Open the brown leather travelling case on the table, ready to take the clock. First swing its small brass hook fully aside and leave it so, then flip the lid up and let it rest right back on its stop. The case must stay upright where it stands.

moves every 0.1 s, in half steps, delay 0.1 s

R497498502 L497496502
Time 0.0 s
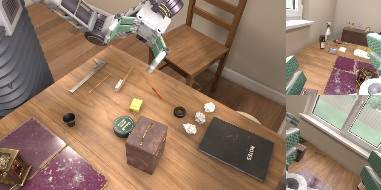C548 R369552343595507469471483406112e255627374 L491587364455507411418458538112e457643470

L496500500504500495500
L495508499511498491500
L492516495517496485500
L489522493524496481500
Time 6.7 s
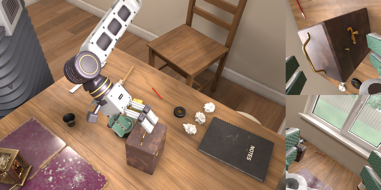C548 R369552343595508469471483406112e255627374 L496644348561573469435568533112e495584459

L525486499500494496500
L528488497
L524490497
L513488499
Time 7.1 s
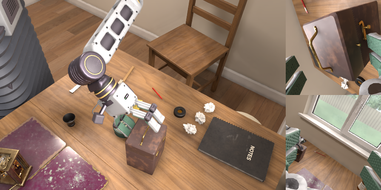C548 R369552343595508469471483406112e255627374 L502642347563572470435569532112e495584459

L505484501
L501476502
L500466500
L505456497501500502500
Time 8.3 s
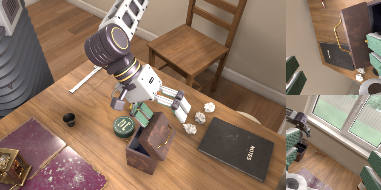C548 R369552343595508469471483406112e254627374 L514622341557577473431563534112e496582457

L501488502501500502500
L477502509
L463510513
L473508509500500500500
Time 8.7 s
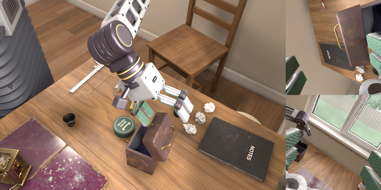C548 R369552343595508469471483406112e254627374 L512622342556579473429562535112e496582457

L489500505
hold
hold
L505526492501498502488
L509552483500498504460
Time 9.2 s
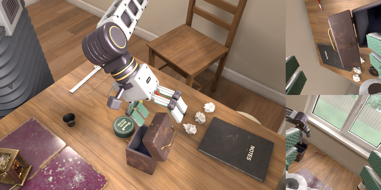C548 R369552343595508469471483406112e254627374 L511622342555579473429562535112e496582457

L506538487500500504460
L501510497500500500460
L498496504500500500460
L498494504500500500474
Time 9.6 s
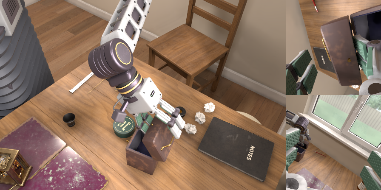C548 R369552343595508469471483406112e254627374 L513630339554580474428560534057e496579454

hold
L500498500
L516504492
L531510486
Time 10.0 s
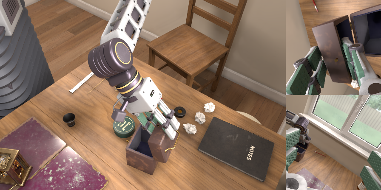C548 R369552343595508469471483406112e254627374 L513631339554580474428560534040e497578453

L532510483499502498500
L527506486498502497500
L519502493497500495500
L511500498497500495500
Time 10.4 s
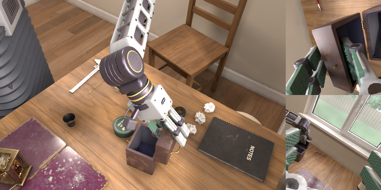C548 R369552343595508469471483406112e254627374 L520633335555580474428561535040e497575450

L503498501
hold
hold
hold
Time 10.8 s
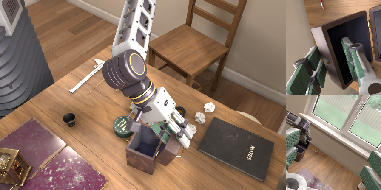C548 R369552343595508469471483406112e254627374 L521634335556578473430563534040e497575450

L490482503499500498521
L480468510499500498540
L469456514499500498540
L460448519498500497540
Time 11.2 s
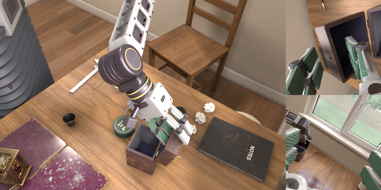C548 R369552343595508469471483406112e254627374 L519630336557577472430563534062e497576452

L452442525496500493533e499508514
L444442527495500489521e498506513
L440446529493500485500
L441448526492498484500
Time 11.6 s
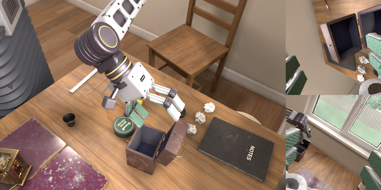C548 R369552343595508469471483406112e254627374 L508618341562573470435569532112e496580456

L447458525493498485500
L459470520494500487500
L475482513
hold
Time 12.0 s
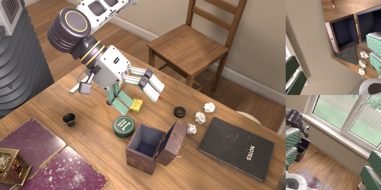C548 R369552343595508469471483406112e255627374 L498611346569564466442577528112e496583459

hold
hold
hold
hold
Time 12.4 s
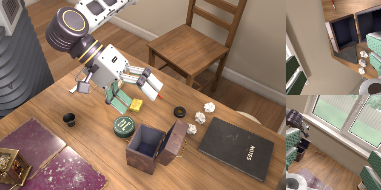C548 R369552343595508469471483406112e255627374 L498610346569564466442577528112e496583458

hold
hold
hold
hold
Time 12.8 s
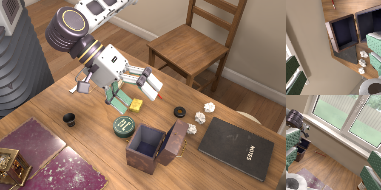C548 R369552343595508469471483406112e255627374 L498610346569564466442577528112e496583458

hold
hold
hold
hold
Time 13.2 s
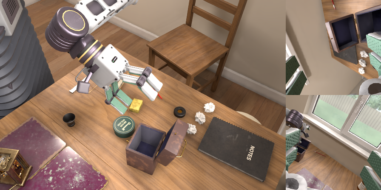C548 R369552343595508469471483406112e255627374 L498610346569564466442577528112e496583458

done
